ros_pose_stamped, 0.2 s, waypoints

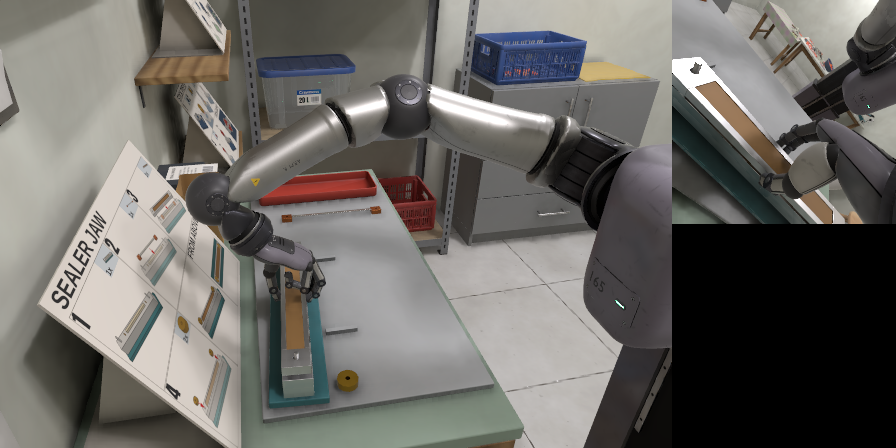R 501 -182 74, 0 0 -100, -100 5 0, 33, tips 13 15 104, 20 60 106, 5 60 106, -8 34 49. Base. Camera 525 413 544, -13 -85 -51, -99 16 -1
pose: {position: {x: 0.5007, y: -0.1822, z: 0.0744}, orientation: {x: 0.688, y: -0.726, z: 0.000, w: 0.001}}
gripper: {position: 0.0331}
thumb: {thumb_x: 0.0131, thumb_y: 0.0146, thumb_z: 0.1044}
index: {index_x: 0.0205, index_y: 0.0603, index_z: 0.1058}
middle: {middle_x: 0.0054, middle_y: 0.0604, middle_z: 0.1056}
ring: {ring_x: -0.0082, ring_y: 0.0339, ring_z: 0.0495}
base: {forward: 0.0000, left: 0.0000, turn_left: 0.000}

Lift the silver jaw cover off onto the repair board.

pose: {position: {x: 0.5006, y: -0.1822, z: 0.0884}, orientation: {x: 0.688, y: -0.726, z: 0.000, w: 0.001}}
gripper: {position: 0.0183}
thumb: {thumb_x: 0.0139, thumb_y: 0.0284, thumb_z: 0.1024}
index: {index_x: 0.0196, index_y: 0.0521, index_z: 0.1041}
middle: {middle_x: 0.0045, middle_y: 0.0522, middle_z: 0.1030}
ring: {ring_x: -0.0082, ring_y: 0.0339, ring_z: 0.0484}
base: {forward: 0.0001, left: 0.0000, turn_left: 0.000}
